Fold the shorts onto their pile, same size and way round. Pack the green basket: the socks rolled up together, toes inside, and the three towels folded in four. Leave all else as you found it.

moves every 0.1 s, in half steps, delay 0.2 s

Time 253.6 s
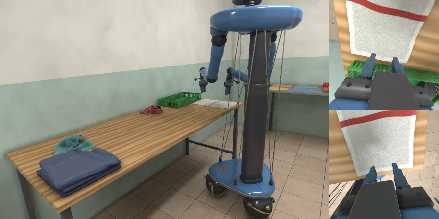C515 R653603739494599510563496577044e711567678 L600603782500600500437500423045e605553703

R501540497490504495500 L503538507
R502542499492502495500 L505542507503502501500
R502542499494502496500 L504542505503502501500
R501542497495502498500 L501542504500502500500
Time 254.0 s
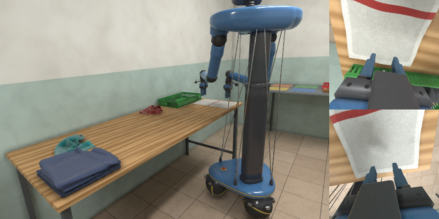C515 R653611738498600504565499576044e710567680 L601611783500600500435500424045e605553704

R499542498495502498500 L501540502500502500500
R500542500 L501540502
R500540500 L500542500
R501534497 L500536500
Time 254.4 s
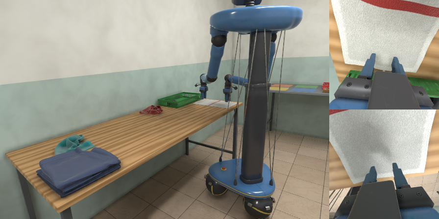C515 R653622738500600500566500575044e709567681 L601621784500600500434500425045e605552705

R501528497 L500528500
R500520500 L500518500
R500512500 L500512500
R500508500
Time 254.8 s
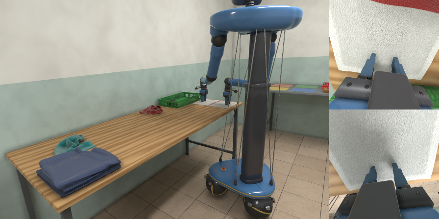C515 R653628738500600500566500575044e709567681 L601628784500600500434500425045e605551706

hold
hold
R500508500500500500492 L500506500500500500490
R499506498 L499506498500500500490
L499508498500500500490
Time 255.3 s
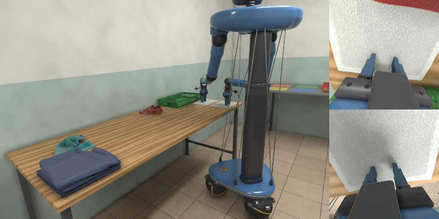C515 R653628738500600500566500575044e709567681 L601628784500600500434500425045e605551706

hold
hold
L501506497497500499503
R502508499497500499494 L501506497497500499495
